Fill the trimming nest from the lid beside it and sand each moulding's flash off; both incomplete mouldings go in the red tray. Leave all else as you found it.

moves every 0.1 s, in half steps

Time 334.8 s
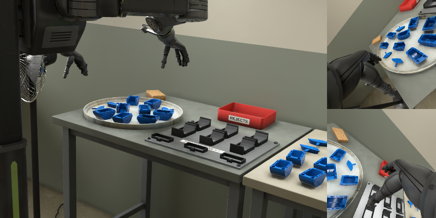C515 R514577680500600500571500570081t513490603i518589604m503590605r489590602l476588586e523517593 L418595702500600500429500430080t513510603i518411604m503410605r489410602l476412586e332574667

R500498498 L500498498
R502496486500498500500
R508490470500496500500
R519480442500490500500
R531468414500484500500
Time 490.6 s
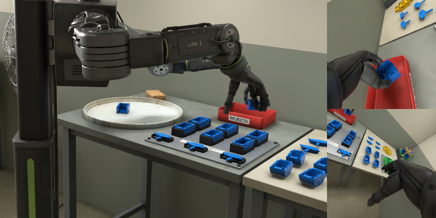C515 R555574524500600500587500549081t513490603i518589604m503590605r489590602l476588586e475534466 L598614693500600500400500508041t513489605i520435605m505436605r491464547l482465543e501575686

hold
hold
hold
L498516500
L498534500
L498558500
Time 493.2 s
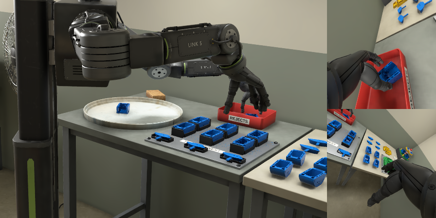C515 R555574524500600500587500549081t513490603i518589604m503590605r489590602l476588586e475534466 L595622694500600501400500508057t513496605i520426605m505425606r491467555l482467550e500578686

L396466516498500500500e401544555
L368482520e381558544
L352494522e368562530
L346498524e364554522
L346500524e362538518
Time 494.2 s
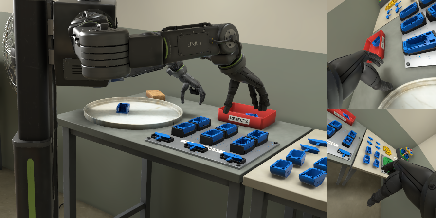C515 R554574524500600500587500549081t513490603i518589604m503590605r489590602l476588586e476534466 L533618703501600500400501509058t513496605i520426605m505425605r491467555l482467550e441592698

L348502522
L348502524
L346502524
L346500524
L346500524
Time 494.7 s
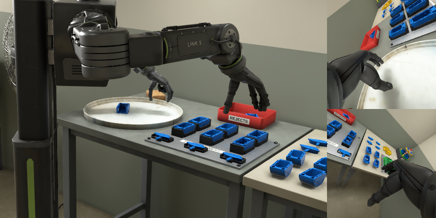C515 R554574524500600500587500549081t513490603i518589604m503590605r489590602l476588586e476534466 L500618708501600500400501509058t513496605i520426605m505425605r491467555l482467550e412589687

L346502524
L346502524500502502500
L354504524
L380510520
L412516515
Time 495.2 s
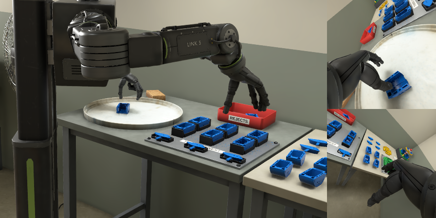C515 R554574524500600500587499549081t513490603i518589604m503590605r489590602l476588586e476534466 L470619713501600500400501510058t513496605i520426605m505425605r491467555l482467550e393582671

L448514509
hold
hold
hold
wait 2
L500518500
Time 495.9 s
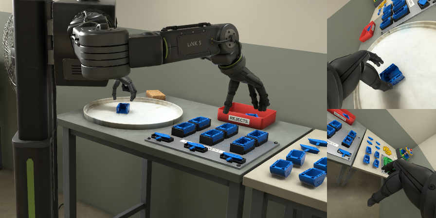C515 R554574524500600500587500549081t513490603i518589604m503590605r489590602l476588586e476534466 L466620714500600500400500510058t513496605i520426605m505425605r491467555l482467550e390580667

L502536500t500498500i500502500m500503500e504506500
L500544500t500496500i500505500m500505500
L500540502m500505500
L500528500t500496500i500505500m500505500
L500516500t500496500i500505500m500505500
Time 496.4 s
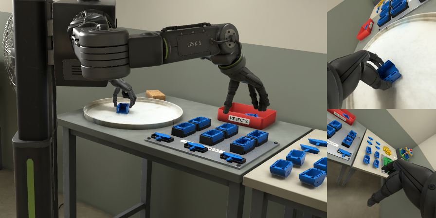C515 R554574524500600500587499549081t513490603i518589604m503590605r489590602l476588586e476534466 L466628714500600500400500510048t513492605i520431605m505431606r491467555l482467550e391582667

L498508500i500505500m500505500
Lt500496500i500505500m500506500
Lt500498500i500501500m500501500
Lt500492499i499503499m500503499r500499499l501500499
Lt501486498i499505499m500505498r500500497l501500498
Lt501484498i499507499m500507498
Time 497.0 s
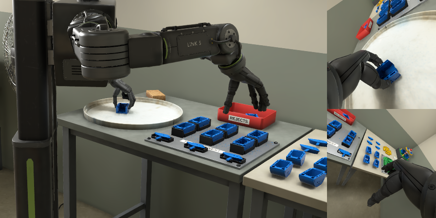C515 R554574524500600500587499549081t513490603i518589604m503590605r489590602l476588586e476534466 L466629714500600500400500510042t513489604i520435605m505435605r492466554l482467549e391583666

L500500500t501484498i500509499m500509498r500500498l501500498
Lr500500498l500500498
Lr500500498
L500496500i499508499r500500498l500500498
L500482500
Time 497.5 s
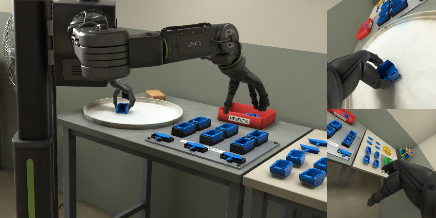C515 R554574524500600500587500549081t513490603i518589604m503590605r489590602l476588586e476534466 L466629714500600500400500510041t513489605i520436605m506435605r492467550l482467546e391583666

L500462500r500500498l500499498
L500436500
L498414500
L500400500m499508498r500499499l500499499
L498400500
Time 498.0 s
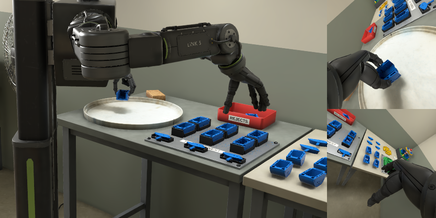C515 R554574524500600500587500549081t513490603i518589604m503590605r489590602l476588586e476534466 L466612714500600500400500509041t513489605i520435605m505435605r492466548l482465544e389578669

L500414500
L500434500
L500460500r500499499l500500499
hold
hold
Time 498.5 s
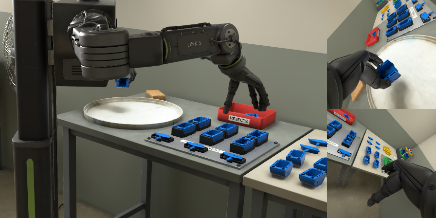C515 R554574524500600500587500549081t513490603i518589604m503590605r489590602l476588586e476534466 L466601714500600500400500510041t513489605i520435605m505435605r492465547l481465542e388573673

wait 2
L520502502500504500500
L546504501500508500500
L582508501500514500500
L610512500500518500500
L630514498500520500500
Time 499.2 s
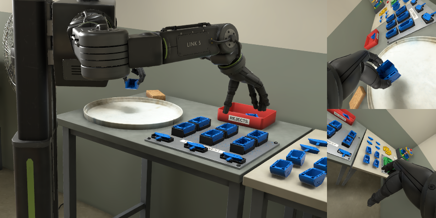C515 R554574524501600500587499549081t513490603i518589604m503590605r489590602l476588586e476534466 L478603714500600500401500517041t513489605i520435605m505435605r492465547l481465542e394575683

L640514498500520500500
L642512498500518500500
L642512498500516498500
L642512498502514498500
L642512498502510498500e619462580
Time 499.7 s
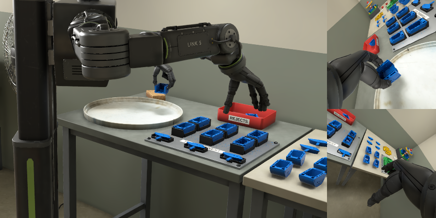C515 R555574524500600500587500549081t513490603i518589604m503590605r489590602l476588586e476534466 L509606713499600499405499530041t513489605i520435605m505435605r492465547l481465542e418573705

L642512496500506498500
L642512496
L638512498500498498500e627448544
L630510502502494498500e624482518
L630510504502490496500e624530488
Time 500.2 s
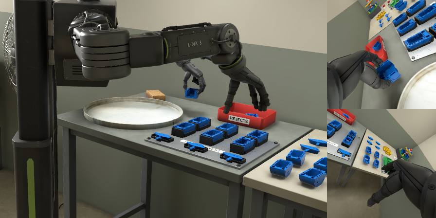C515 R555574524500600500587500549081t513490603i518589604m503590605r489590602l476588586e476534466 L538609712498600499405499533041t513489605i520435605m505435605r492465547l481465542e446563718

L636510500502486496500
L642512496502484496500
L646510492502482498500
L644510492502480498500t500484497r500499500
L640510492502480498500
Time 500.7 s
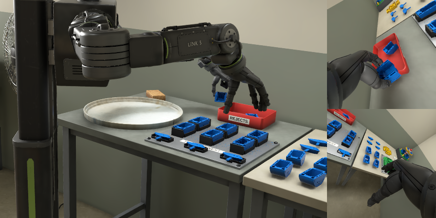C515 R555574524500600500587500549081t513490603i518589604m503590605r489590602l476588586e476534466 L571613713499600499402499520041t513489605i520435605m505435605r492465547l481465542e476573707

L616508492502482498500
L590504493502486498500
L554502493502490498500
hold
hold
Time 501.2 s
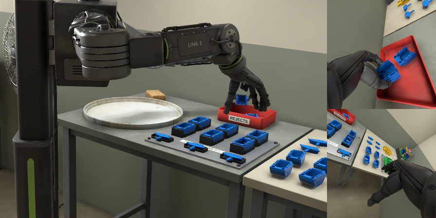C515 R555574524500600500587500549081t513490603i518589604m503590605r489590602l476588586e475534466 L589614712499600499400499510041t512489604i520436605m505435605r492464547l481465542e495570697

hold
hold
hold
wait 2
L498496498
hold
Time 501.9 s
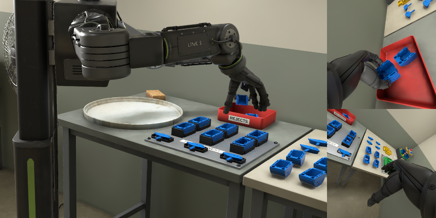C515 R555574524500600500587500549081t513490603i518589604m503590605r489590602l476588586e475534466 L590614712499600500400499510041t512489604i520436605m505435605r492464547l481465542e495570696

hold
hold
L496516500
L496536500
L496558500
L496568500500502498500
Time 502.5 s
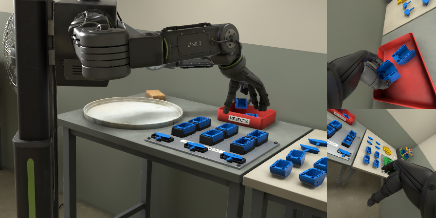C515 R555574524500600500587500549081t513490603i518589604m503590605r489590602l476588586e475534466 L589619712499600500400499510041t512489604i520436605m505435605r492464547l481465542e496572695

L496562500
L496544498t501488499i499506499m500506499
L498522500t500496500i500502500m500502500
L498508500t500501500i500499500m500499500
Lt500501500m500499500
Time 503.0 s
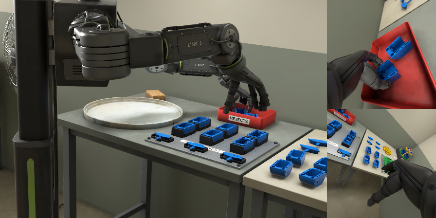C515 R555574524500600500587500549081t513490603i518589604m503590605r489590602l476588586e475534466 L589629712500600500401500511043t512491604i520435605m505435606r492464547l481465542e497574692

Lt500501500i500498500m500498500
Lt500502500i500497500m500498500
Lt500505500i500494500m500494500r500501501l500500501
Lt500503500r500501504l501502502
Lr500501503l500501503
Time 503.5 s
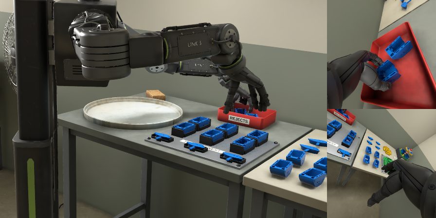C515 R555574524500600500587500549081t513490603i518589604m503590605r489590602l476588586e475534466 L589629712500600500401500511053t512495604i520429605m505429606r492465549l482466543e497574692

Lt501499500r500501506l501502504
Li500499500l500501504
hold
Lr500500502l500500502
Ll500500502
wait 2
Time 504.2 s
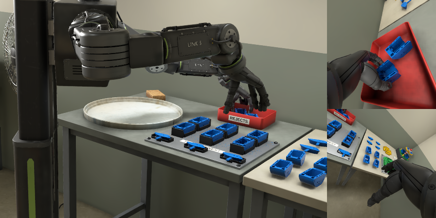C515 R555574524500600500587500549081t513490603i518589604m503590605r489590602l476588586e475534466 L589629712500600500401500511054t513494604i520427605m505428606r492466555l482468550e497574692

L498478500
L498452500t500502500i500498500m500497500
L498416500t500508500i500492500m500492500
L496388500t500513500i500487500m500487500
L496372498t500514499i500487499m500486500
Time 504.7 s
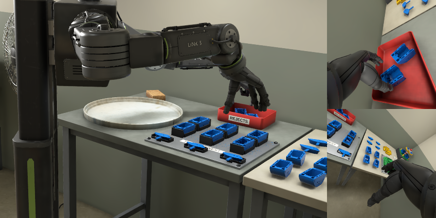C515 R555574524500600500587500549081t513490603i518589604m503590605r489590602l476588586e475534466 L589617712500600500401500510070t513502605i520419606m505420606r492466556l482468550e495571696

L494374498
L484396492i500497499
L468422486
L440450471e446514531
L415470459e434554513
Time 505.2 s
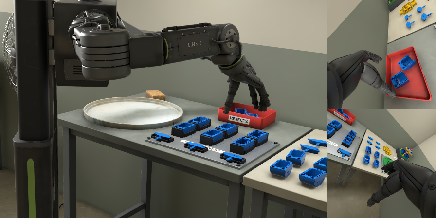C515 R555574524500600500587500549081t513490603i518589604m503590605r489590602l476588586e475534466 L585595710500600500401500510080t513510603i520411604m505411606r492466556l482468550e489567703

L413486457e442572493
L428496469e458570479
L456500483e480544480
L478502492
hold
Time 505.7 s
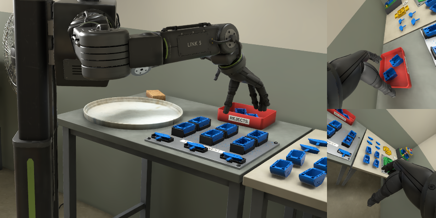C515 R555574524500600500587500549081t513490603i518589604m503590605r489590602l476588586e475534466 L571593703501600500401501510080t513510603i520411604m505411606r492466556l482468550e480579701

hold
hold
hold
hold
hold
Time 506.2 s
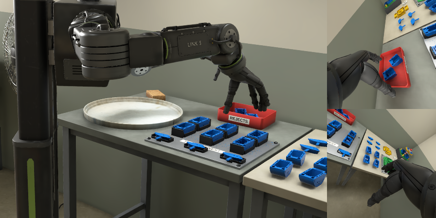C515 R555574524500600500587500549081t513490603i518589604m503590605r489590602l476588586e475534466 L571594703500600500401500511080t513510603i520411604m505411606r492466556l482468550e480579701

hold
hold
hold
hold
hold
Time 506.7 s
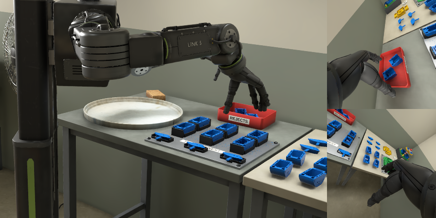C515 R555574524500600500587500549081t513490603i518589604m503590605r489590602l476588586e475534466 L571594703500600500401500511080t513510603i520411604m505411606r492466556l482468550e480579701

done
